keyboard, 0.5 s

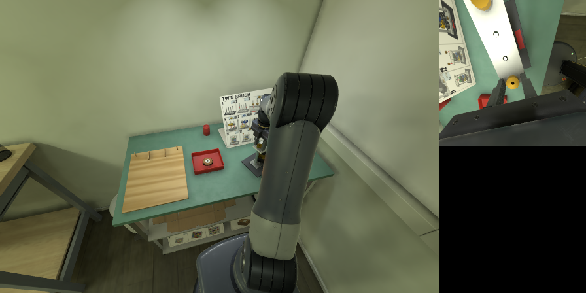R 190 560 547, 0 100 0, 56 0 -83, 35. Base. Head -16 46. Camera 1543, 0 72 69, 100 0 0

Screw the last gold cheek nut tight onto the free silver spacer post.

> s1 q63
